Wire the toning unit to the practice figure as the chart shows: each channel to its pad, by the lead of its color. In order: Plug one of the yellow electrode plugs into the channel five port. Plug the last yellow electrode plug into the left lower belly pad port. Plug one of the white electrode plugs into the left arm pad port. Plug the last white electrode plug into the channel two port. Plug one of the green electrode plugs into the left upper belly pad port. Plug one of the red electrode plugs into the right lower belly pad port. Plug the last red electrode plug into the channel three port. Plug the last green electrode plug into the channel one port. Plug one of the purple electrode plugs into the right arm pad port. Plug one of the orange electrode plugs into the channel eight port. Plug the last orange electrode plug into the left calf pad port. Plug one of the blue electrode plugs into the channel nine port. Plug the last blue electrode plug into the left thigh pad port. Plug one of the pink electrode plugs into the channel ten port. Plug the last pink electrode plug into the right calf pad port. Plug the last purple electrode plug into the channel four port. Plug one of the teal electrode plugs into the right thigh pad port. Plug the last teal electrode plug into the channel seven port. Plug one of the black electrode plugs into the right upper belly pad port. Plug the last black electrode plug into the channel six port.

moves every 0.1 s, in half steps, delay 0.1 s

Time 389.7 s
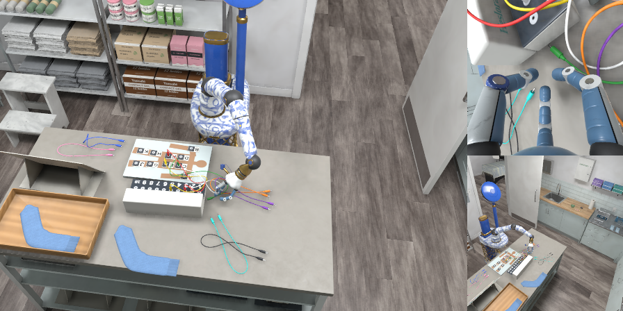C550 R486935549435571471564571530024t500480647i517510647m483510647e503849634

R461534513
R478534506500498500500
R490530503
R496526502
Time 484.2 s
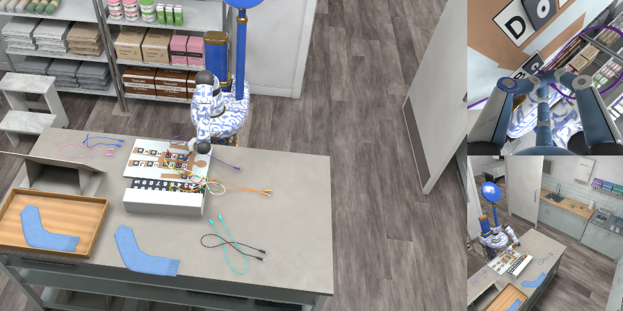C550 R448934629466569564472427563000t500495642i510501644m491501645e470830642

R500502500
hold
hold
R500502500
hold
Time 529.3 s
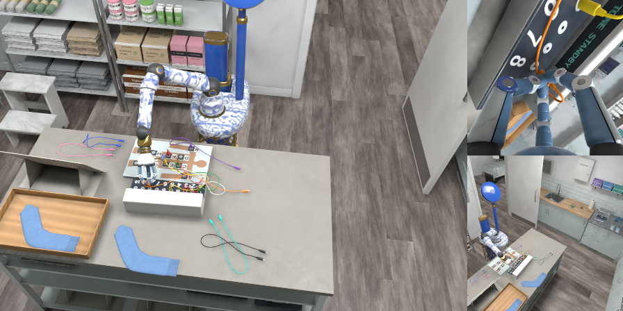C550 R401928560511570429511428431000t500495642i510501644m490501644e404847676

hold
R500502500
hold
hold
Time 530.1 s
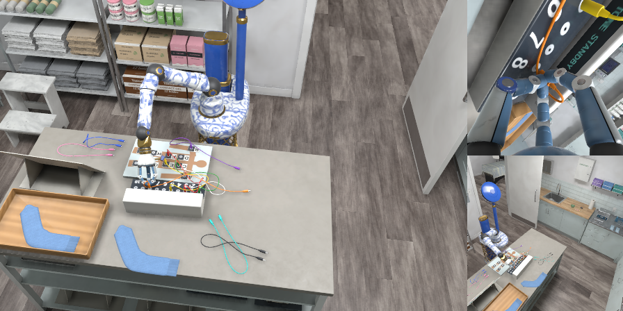C550 R401929560512570429511428431000t500495642i510501644m490501644e404848676

hold
R500502500
hold
R500502500
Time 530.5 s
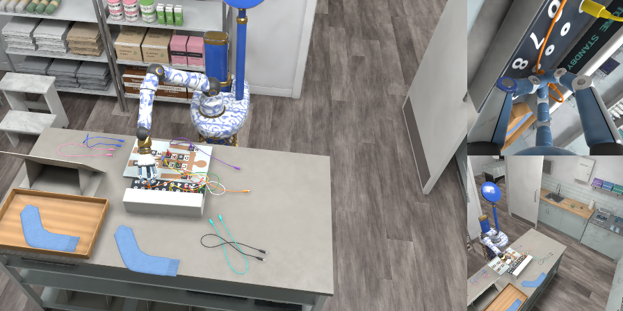C550 R401929560511570429511428431000t500495642i510501644m490501644e404848675

hold
R500500500
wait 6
R500496500
R500492500
R500490500
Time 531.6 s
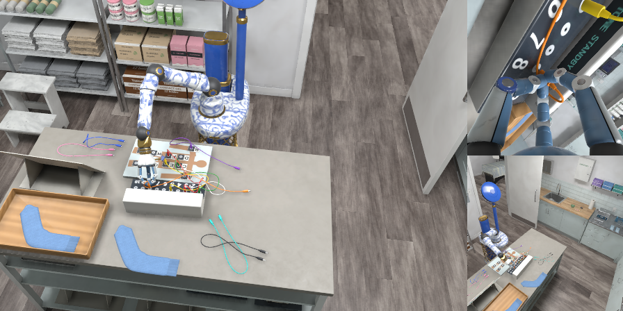C550 R401929560512570429511428431000t500495642i510501644m490501644e404848676

R498494496
R497498492
R498502494
hold
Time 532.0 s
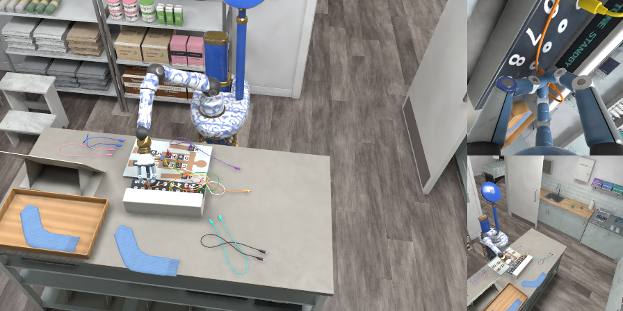C550 R401928559512570429511428431000t500495642i510501644m490501644e404848675

R500502500
R500502500
R500502500
hold
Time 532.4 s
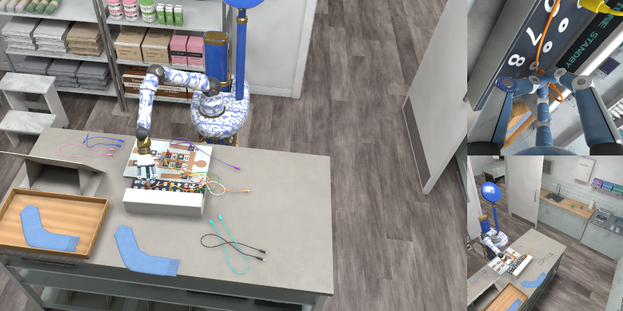C550 R401929558511570429511428431000t500495642i510501644m490501644e404848675

R500502500
hold
R500500500
hold
hold
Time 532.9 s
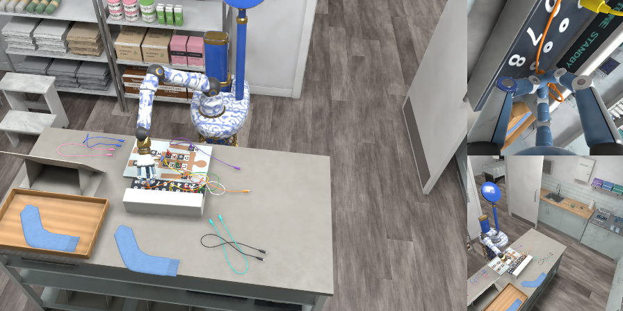C550 R401929558511570429511428431000t500495642i510501644m490501644e404848675

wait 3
R500498500
R500484502
R500468502
R497450506502492500500
R495438508502480500500
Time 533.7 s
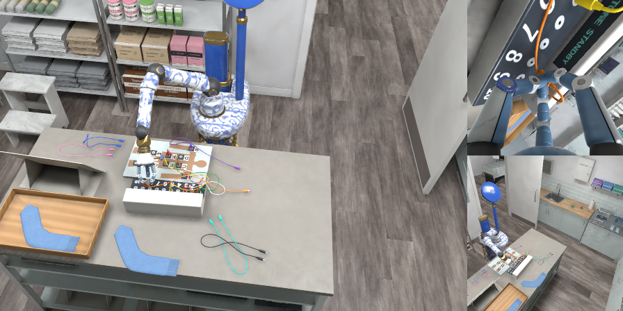C550 R401924559512570430512429431000t500495642i510501644m490501644e405846677

R491426513500468500500
R489422515500458500500
R488422519500456498500
R490428519498462498500
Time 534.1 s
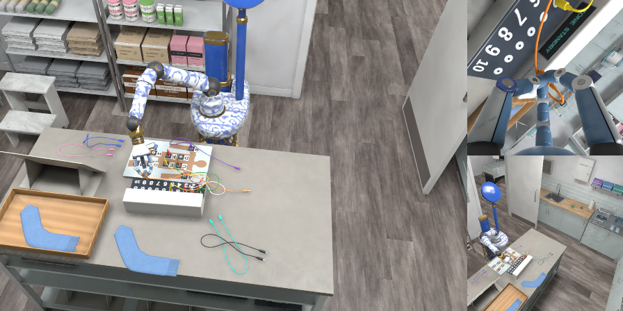C550 R400908562529571436529430435000t500495642i510501644m490501644e401850680

R493456513498478498500
hold
hold
hold
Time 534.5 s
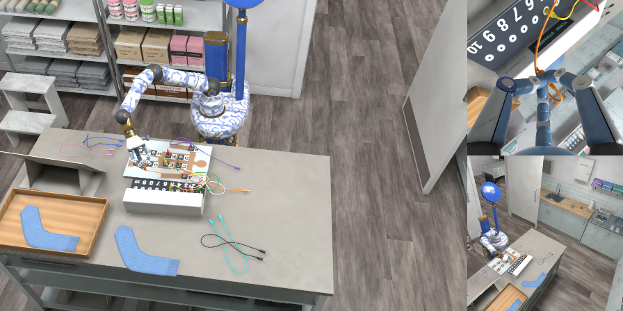C550 R399900565538570440537429440000t500495642i510501644m490501644e401851679

hold
R524470498
R548438496
R560424495
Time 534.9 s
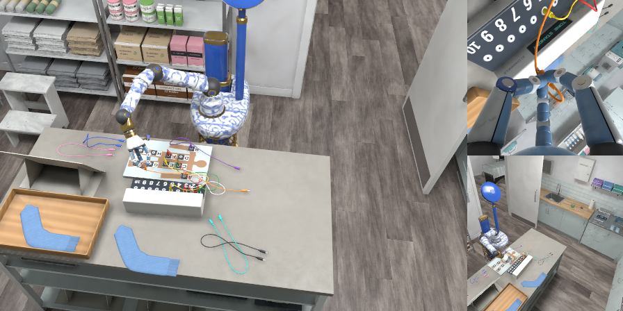C550 R402895564538570440537429440000t500495642i510501644m490501644e403847680

R562420493
R564418495500498500500
R564416495
R566416494
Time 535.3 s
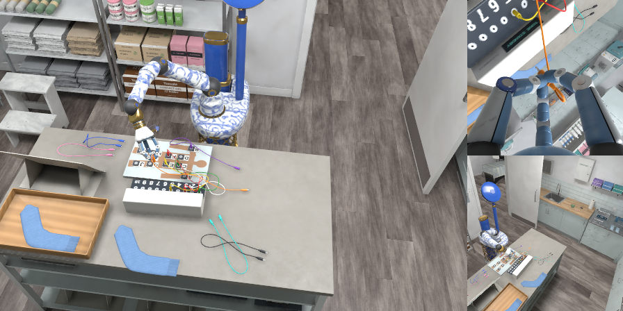C550 R416878563538570440537429440000t500495642i510501644m490501644e412836680

R564420493
R560424495
R550436496e525480492
R530462497
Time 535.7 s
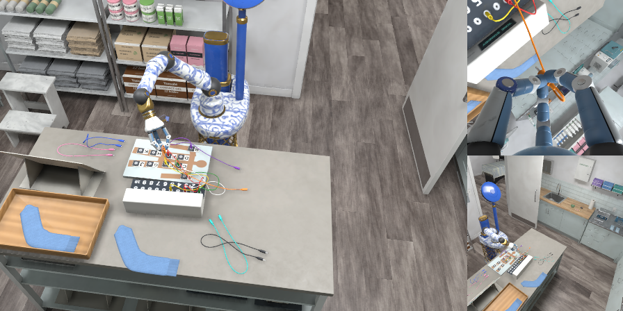C550 R430860562538571440538429440000t500495642i510501644m490501644e420829678

R508488499
hold
hold
hold
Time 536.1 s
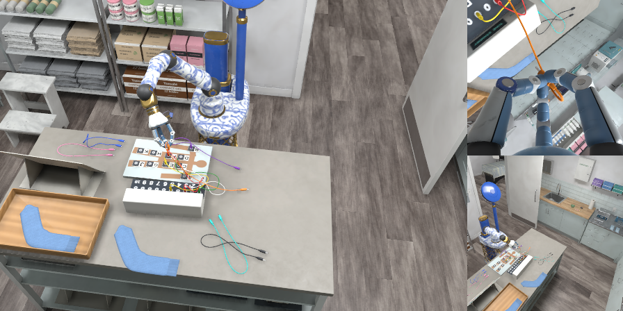C550 R432857562538570440537429440000t500495642i510501644m490501644e420828678

hold
hold
hold
hold
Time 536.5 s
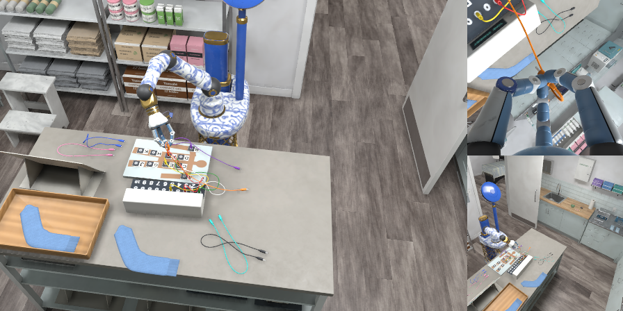C550 R432857561538570440537429440000t500495642i510501644m490501644e420829678

R478528500500504500500
R452556502500508500500
R438570505500510500500
R438576505500512500500
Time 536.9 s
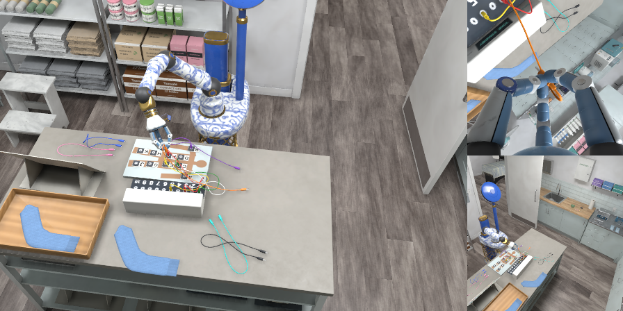C550 R425865562536570438535429439000t500495642i510501644m490501644e416831680

R436578505502514500500
R434578504502514500500
R436578503500516502500
R440580503500516502500
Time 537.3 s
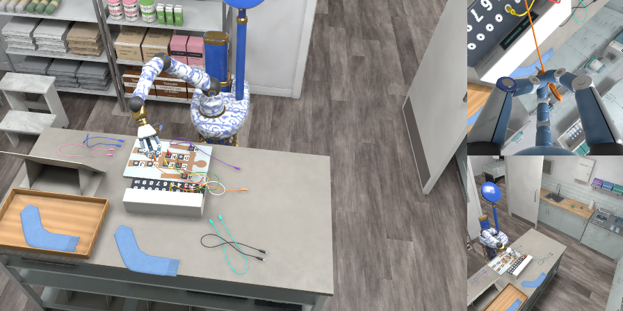C550 R410883562530571436528429435000t500495642i510501644m490501644e410837682

R450586502500516500500
R460590497500516500500
R479594490500516502500
R499596486500514500500
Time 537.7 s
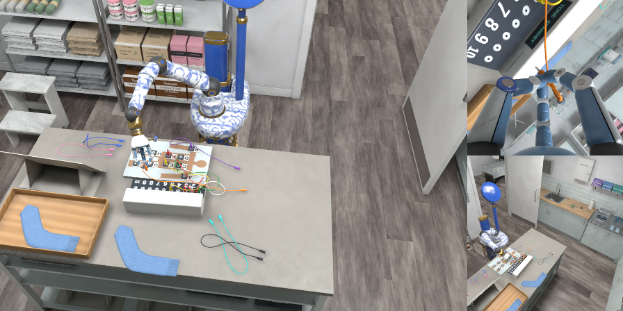C550 R400903562522570432521429433000t500495642i510501644m490501644e405843681

R509588487500512500500
R509574491498510502500
R510556495
R508540499500504500500
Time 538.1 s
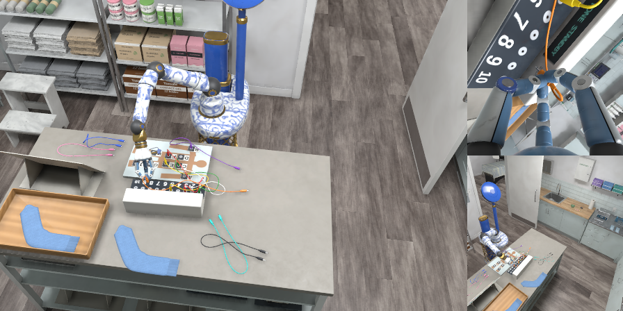C550 R401921559517570430516428432000t500495642i510501644m490501644e403848677

R504522500
hold
hold
hold
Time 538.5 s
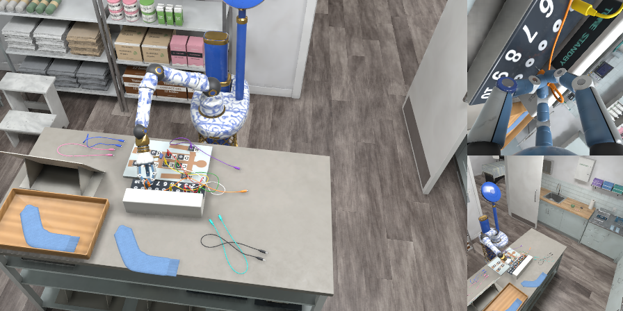C550 R402925559516570430515428432000t500495642i510501644m490501644e403849677

R500500500
R498504502502500502500
R498508502
R498508502500498502500
R498506502500498502500
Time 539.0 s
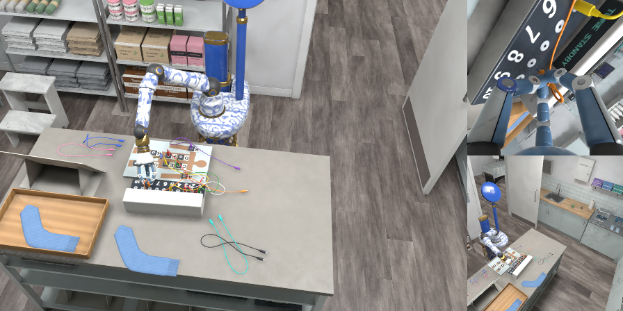C550 R401926560515571431516429431000t500495642i510501644m490501644e403849676

R500504500
R502504500
R500504500
hold
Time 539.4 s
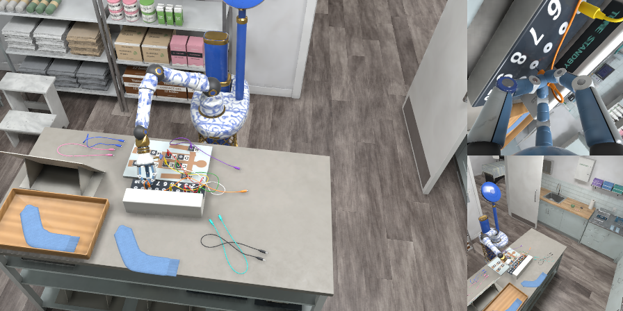C550 R401928560515571431517429431000t500495642i510501644m490501644e403849676

R500502500
hold
R500502500
hold
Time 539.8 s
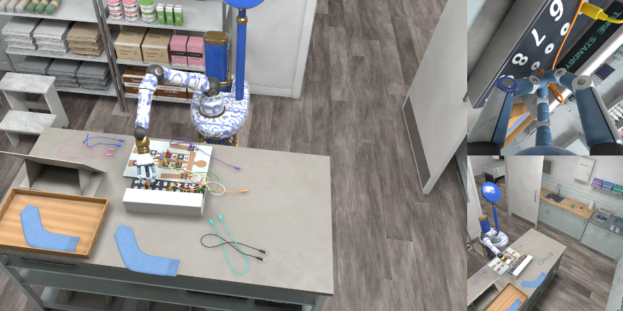C550 R401928560515571431517429431000t500495642i510501644m490501644e403850676

R500502500
hold
hold
R500500500
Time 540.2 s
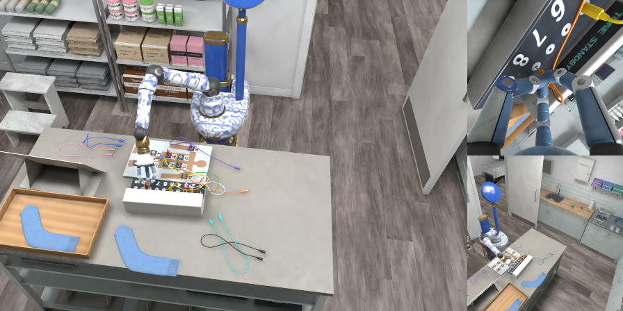C550 R401929560515571431517429431000t500495642i510501644m490501644e403850676

R500502500
hold
R500502500
hold
R500502500
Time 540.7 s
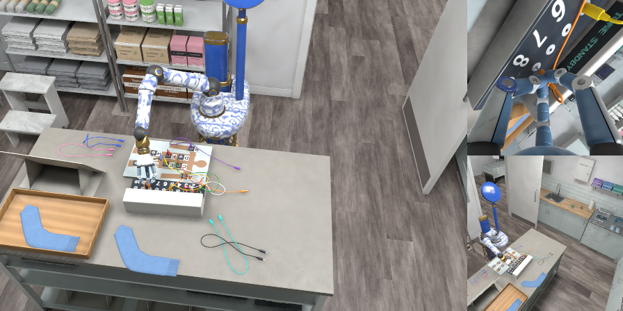C550 R401929560515571431517429431000t500495642i510501644m490501644e403850676

R500502502
R500502502
R500500500
hold
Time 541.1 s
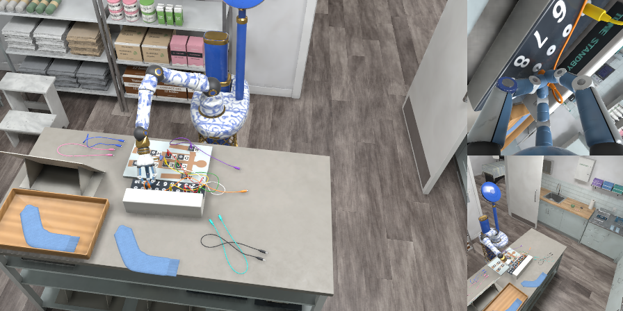C550 R401929560515571431517429431000t500495642i510501644m490501644e403850676

hold
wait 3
Rt500515489i471488476m529488476
R500504502t500518487i468486472m532486472
R502510502t500519486
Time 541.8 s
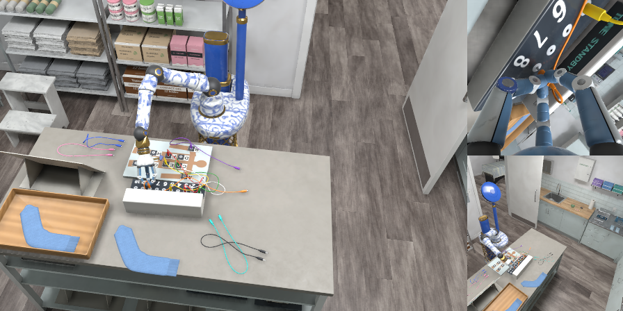C550 R401929560515571431517429431000t500496642i510501644m490501644e403850676

R500514502i467486471m533486471
R500516500i467485471
R500514502
R500514502t500517487
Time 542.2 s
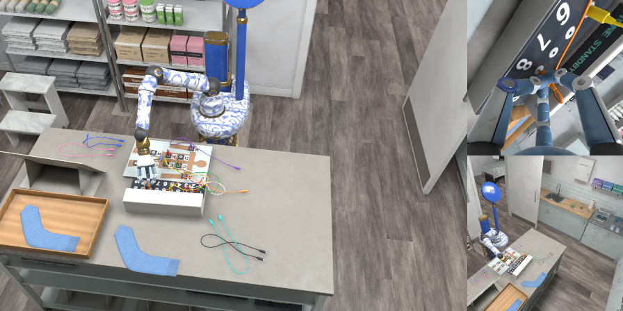C550 R401931560515570430517429432000t500497641i510502644m490501644e402851676

R500516502
R500518502
R500518502t500516488
R498520502
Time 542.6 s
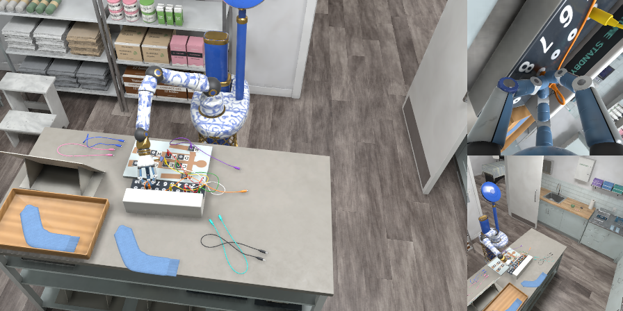C550 R401932560515570430517428432000t500498640i510502645m490502644e402852676

R498518504
hold
hold
R500500500500500500500
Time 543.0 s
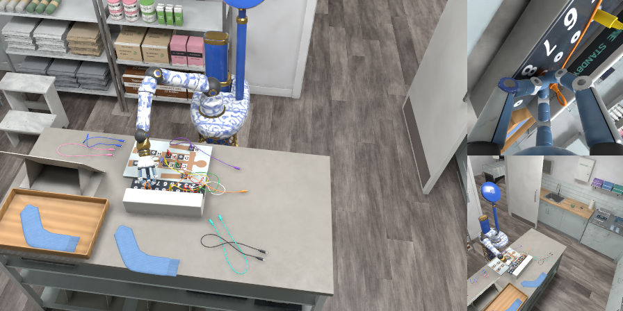C550 R401933560515570430517429432000t500499640i510503645m490502645e401853676

hold
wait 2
R500500500
hold
hold
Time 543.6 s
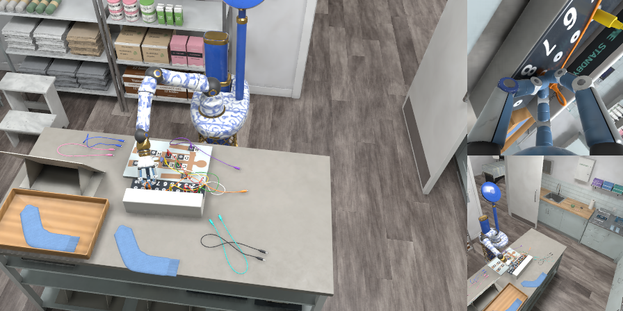C550 R401933560515570430517428432000t500498640i510502645m490502645e401853676

hold
Rt500515488i468485471m532486471
Rt500513490i470487474m530487474
Rt500504497i481493487m519493487
Rt500490504i498503499m502503499
R498502504502500500500t500485505i506508502m494507502
Rt500486504i507509503m493509503
R500494502t500491503i507507503
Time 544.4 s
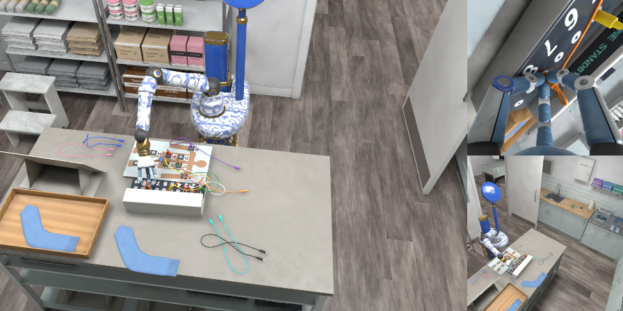C550 R401933560515570430517429432012t500489643i514508646m486507646e402852676

R499488506t500489504i505504501m496504501
R497482512t500490504i502501500m498501500
R498472518t500491503
R494460527t500496501
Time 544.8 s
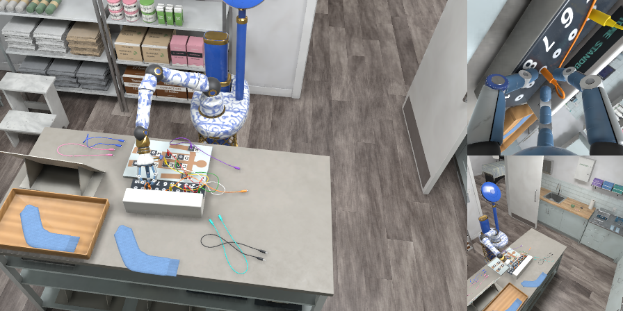C550 R401929563515571431517429431026t500477647i518511647m483511647e402849679

R498444528498498504500t500502500i500499500m500499500
R511424515497496510500t500504499
R530410503499496514500
R554404499507502511500
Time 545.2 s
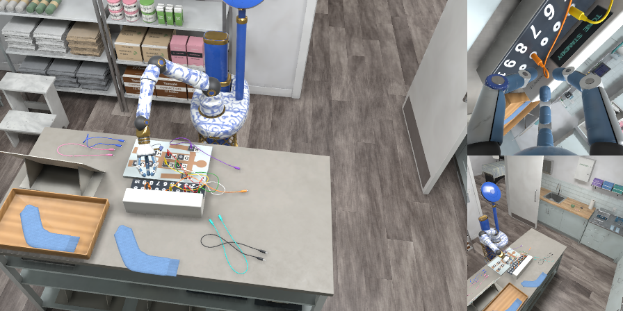C550 R403913567511571430523430433025t500479647i518510647m482510647e409837685

R580414499516510503500
R604442501523518490500
R617472502528526478500
R621496504531532463500
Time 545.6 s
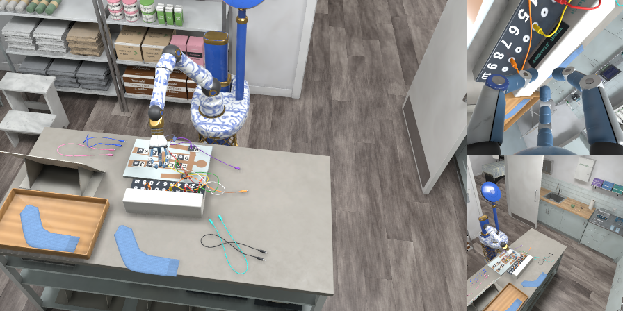C550 R424900568507580441508440420024t500480647i518510647m483510647e431820679

R621510504534538453500
R615516502536542449500
R611518503536542449500e515510459
R607518503538542451500e506516457
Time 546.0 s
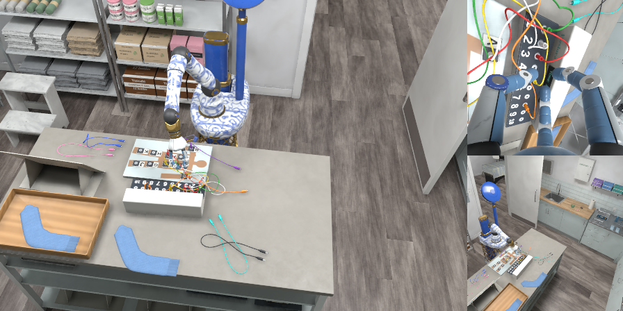C550 R451903569523588458463468413024t500480647i518510647m483510647e440819671

R605518503542542452500e506520453
R605518503546540454500
R602520501549538458500
R600528502551536460500
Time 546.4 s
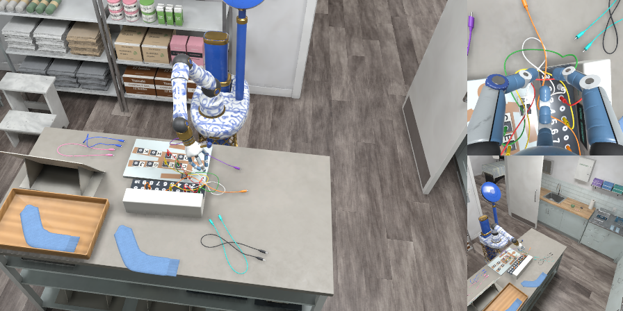C550 R475907570543588478433514427024t500480647i518510647m483510647e442824659

R598538502555534463500
R595548502559532467500
R589562503560528471500
R578574501558526477500
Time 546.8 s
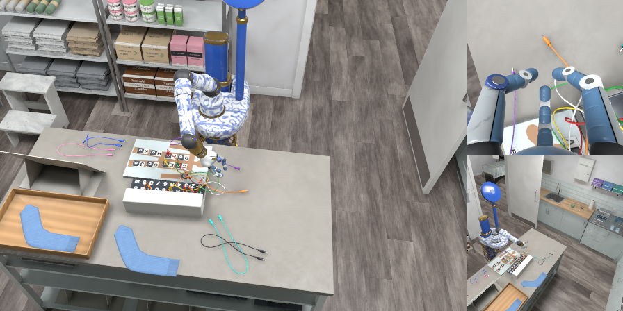C550 R497918571562579502428558462024t500480647i518510647m483510647e444837643

R564574501549520484500
R546564502529512490500
R526544502512506495500
R510518503
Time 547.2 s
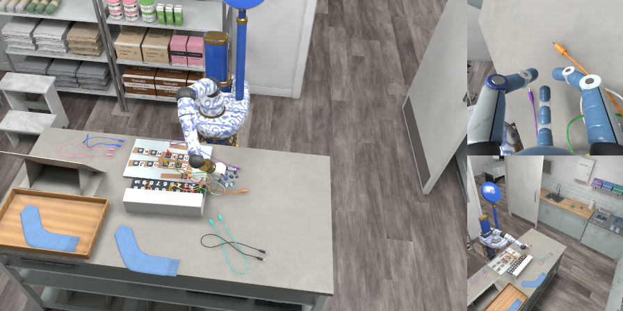C550 R508932572569571515431571486024t500480647i518510647m483510647e447849632

R502504502500500500500
hold
hold
R525510482498502500500e507518487
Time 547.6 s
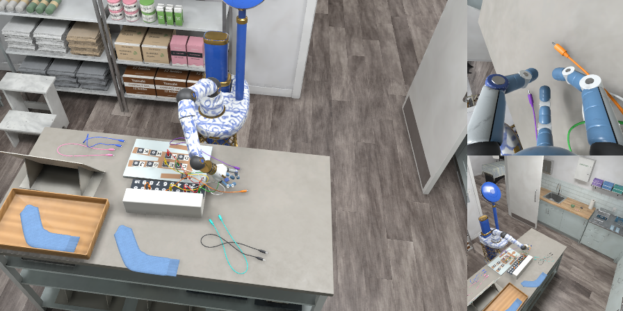C550 R508932572569571515431571487024t500480647i518510647m483510647e447850632

R547522466
R545532466498502500500
R532538477
R517536487
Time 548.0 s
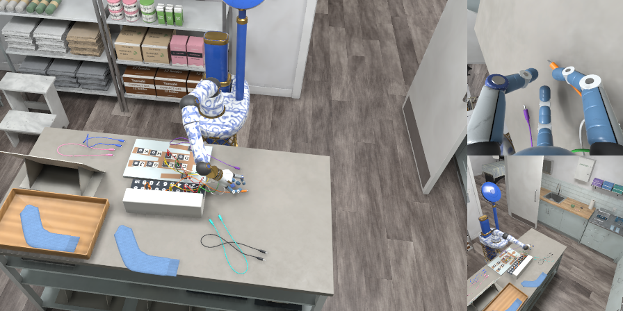C550 R517939565569571514431571487024t500480647i518510647m483510647e452858626

R507530493
R502524498
R500520502500502500500
R500512502
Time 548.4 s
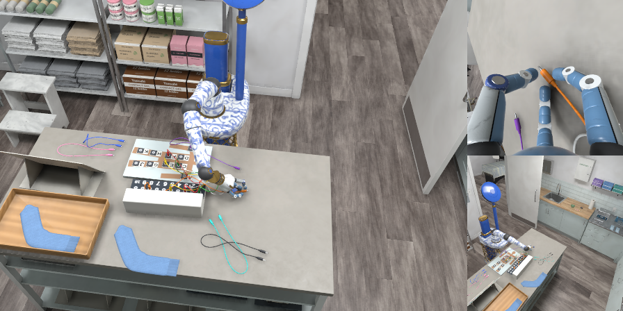C550 R518945564570571513431571487024t500480647i518510647m483510647e453862624

hold
Ri500501500m500501500
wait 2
R500504500i499502500
R500506500m500502500
hold
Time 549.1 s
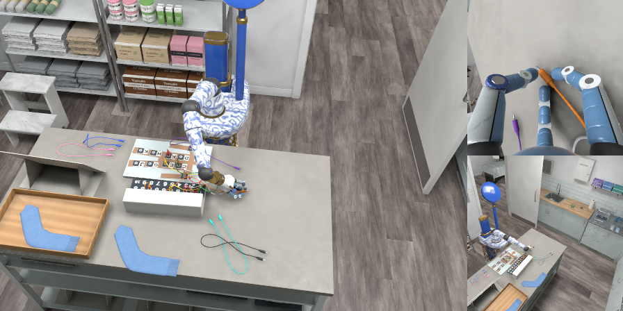C550 R518945564570571513431571487023t500480647i517508646m483508646e453862624

Ri500504500
hold
Rm499504501
Ri500505501
R502496500m499505501
R502490500500502500500i500505502
R502494500i501504502m499504501
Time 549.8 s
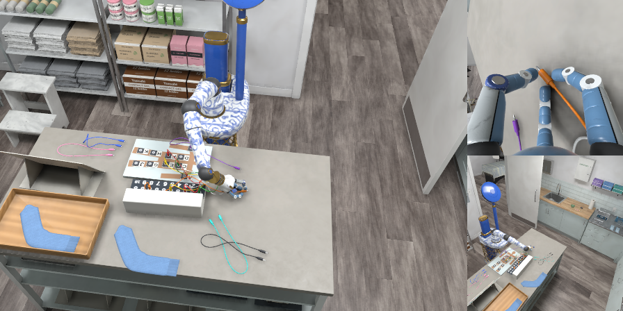C550 R518945564570571513430571487025t500480647i517512646m483512647e453861624

R502502500500502500500t500503500i499499501m501499501
R502510500t500505500i496495500m504496500
R502516502t500505500i496495500m504496500
R502514500t500505500i495497500m505497500
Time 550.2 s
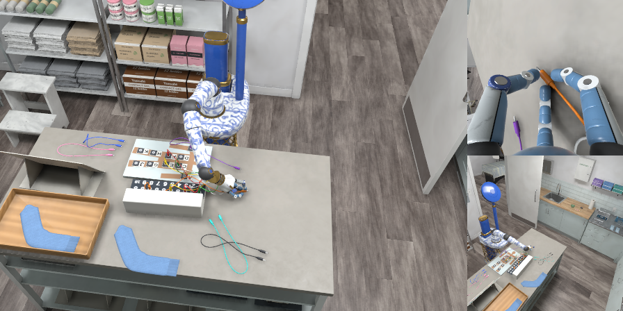C550 R518946564570571512430571488014t500484647i513506646m486507646e453862624

R502510500t500505500i495499500m504499500
R502508500t500501499i499502500m501502500
R502508502t500505497i492499496m508499496
R502508502t500514491i481493487m519493488
